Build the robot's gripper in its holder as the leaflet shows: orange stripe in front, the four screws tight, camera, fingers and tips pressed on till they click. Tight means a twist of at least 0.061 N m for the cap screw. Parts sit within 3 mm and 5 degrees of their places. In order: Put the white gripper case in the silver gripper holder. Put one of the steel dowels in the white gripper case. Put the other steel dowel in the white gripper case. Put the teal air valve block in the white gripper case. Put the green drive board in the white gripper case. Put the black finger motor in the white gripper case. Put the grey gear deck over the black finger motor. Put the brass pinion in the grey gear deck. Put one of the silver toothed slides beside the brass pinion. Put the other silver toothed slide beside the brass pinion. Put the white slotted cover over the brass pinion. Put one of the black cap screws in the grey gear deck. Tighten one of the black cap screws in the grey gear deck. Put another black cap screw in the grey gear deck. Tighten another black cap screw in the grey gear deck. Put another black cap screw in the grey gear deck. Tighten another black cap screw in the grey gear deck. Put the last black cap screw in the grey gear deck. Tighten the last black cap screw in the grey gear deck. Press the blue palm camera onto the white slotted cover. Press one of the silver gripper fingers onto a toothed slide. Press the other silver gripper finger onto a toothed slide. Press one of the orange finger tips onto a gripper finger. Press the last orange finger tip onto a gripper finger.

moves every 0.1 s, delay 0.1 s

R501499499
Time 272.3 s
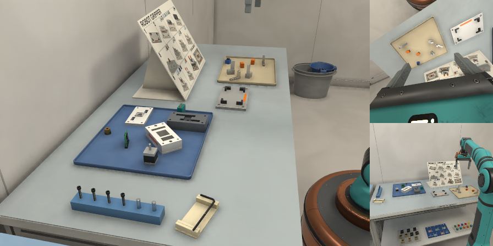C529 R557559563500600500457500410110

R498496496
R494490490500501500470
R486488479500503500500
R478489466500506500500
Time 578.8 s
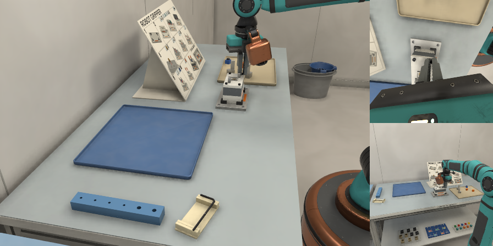C529 R545606525499600500599501514007

R501500500500563500500
R501499499500566500500
R501499499500567500500
R501499499500567500500
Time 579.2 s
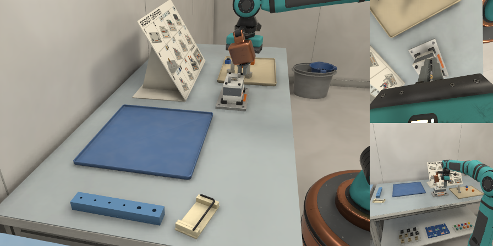C529 R545606525500600500588500453007

R501499500499567500500
R501499500499567501500
R501499500500557501500
R501499500501543500500
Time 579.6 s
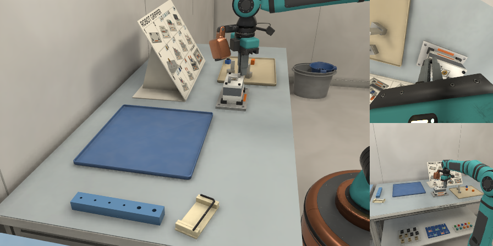C529 R545606525500600499526499403007

R501499500500529500500
R501499499500524500500
R501499499500522500500
R501499499500522500500
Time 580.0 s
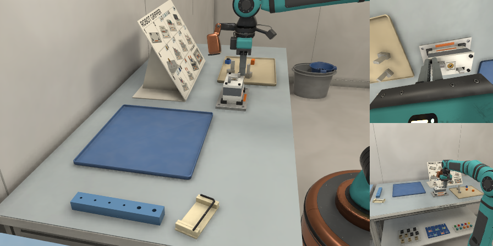C529 R545606525500600500481500402007

R501499500500498500500
R501499500500490500500
hold
hold
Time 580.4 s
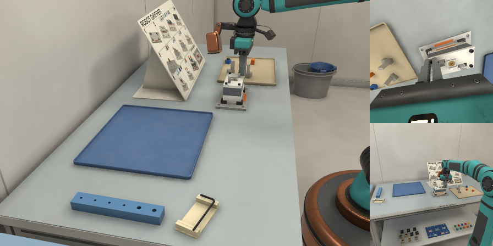C529 R545606525500600500474500403007

hold
R501499500500522500500
R501499500500544500500
R501499499500561500500
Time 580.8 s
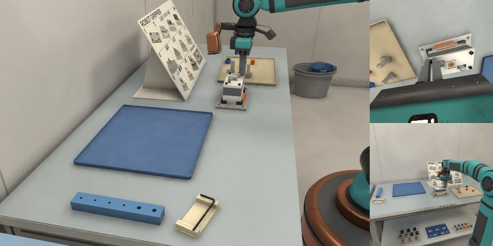C529 R545606525500600500471500404007

R501499499500564500500
R501499499500564500500
R501499500500562500500
R501499500500550500500
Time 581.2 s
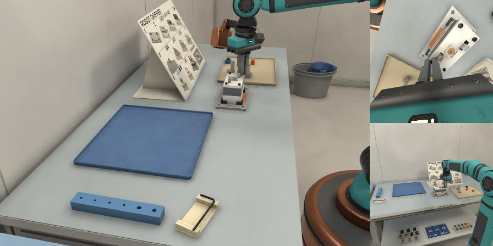C529 R545606525500600500413500450007

R501499500500536500500
R500499500500525500500
R500499499500522500500
R500499499500521500500
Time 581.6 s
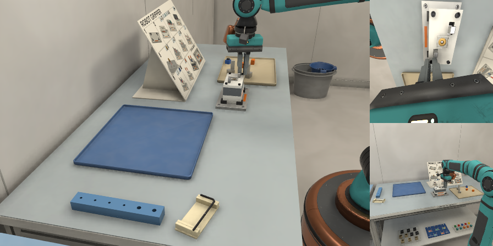C529 R545606525500600500400500499007

R501499500500494500500
hold
hold
hold
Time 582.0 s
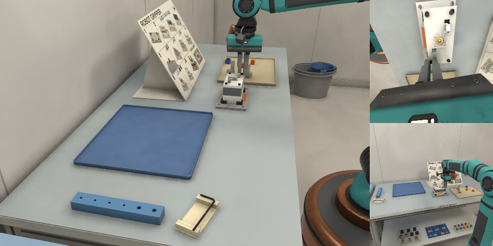C529 R545606525500600500400500503007

hold
R501499500500500500515
R501499500500500500505
hold
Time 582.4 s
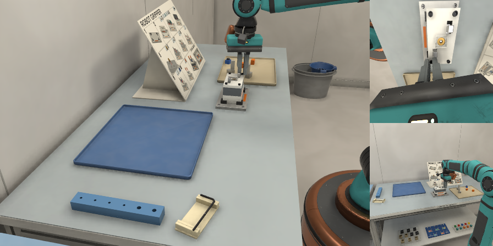C529 R545606525500600500400500501017

hold
R501496500
R501489500
R501485500500490500500
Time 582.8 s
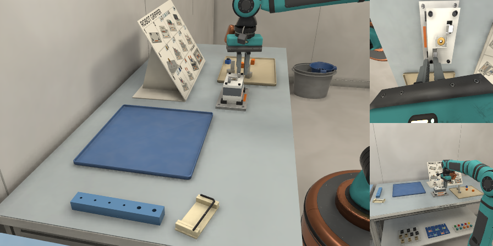C529 R545605525500600500400500501012

R501485499500468500500
R501490500500446500500
R501495500500434500500
R502497500500432500500
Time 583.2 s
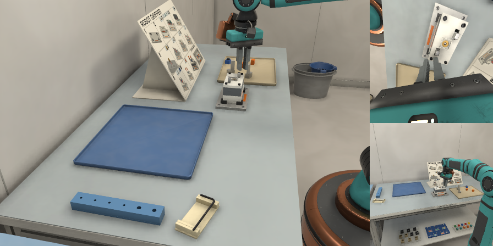C529 R545601525500600500408500460012

R501498500500432500500
R501498500500432500500
R501499500500431500500
R501499500500431500500
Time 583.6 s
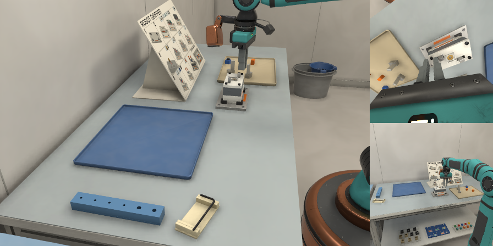C529 R545601525500600500458500409012

R501499499500431501500
R501501500499442500500
R501506500499464500500
R501511500
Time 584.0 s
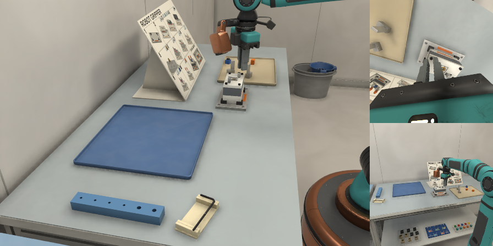C529 R545601525500600500543500410012

R501512500500497500500
R502510500
R501505500
R501501500500500500488
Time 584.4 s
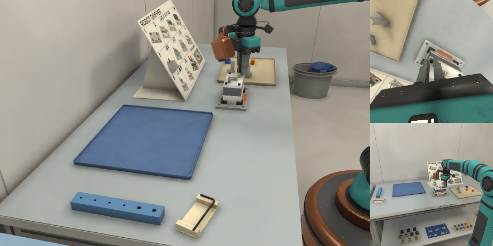C529 R545605525500600500550500413012

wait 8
R501498500
hold
hold
R501498500500524501500
R501498500500547501500
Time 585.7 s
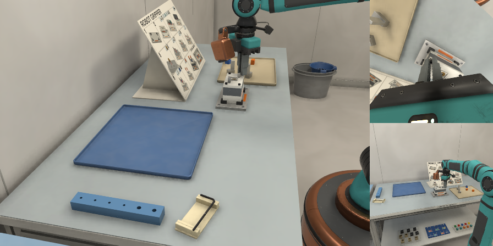C529 R545606525500600500550500413007

R501498500500565500500
R501498500500568500500
R501498500500568500500
R501498499500568500500
